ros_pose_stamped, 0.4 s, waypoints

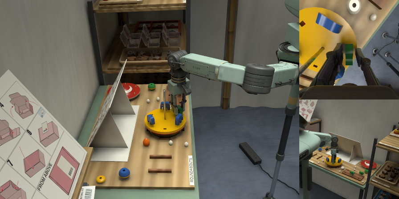R 701 -63 99, 0 -2 -100, -94 -34 1, 30. Base. Camera 935 1151 916, -7 -85 -53, -99 12 -6
pose: {position: {x: 0.7008, y: -0.0634, z: 0.0993}, orientation: {x: 0.817, y: -0.576, z: 0.005, w: 0.007}}
gripper: {position: 0.0305}
base: {forward: 0.0000, left: 0.0000, turn_left: 0.000}

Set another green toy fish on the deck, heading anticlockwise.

pose: {position: {x: 0.7002, y: -0.0680, z: 0.1254}, orientation: {x: 0.815, y: -0.580, z: 0.005, w: 0.007}}
base: {forward: 0.0000, left: 0.0001, turn_left: 0.000}
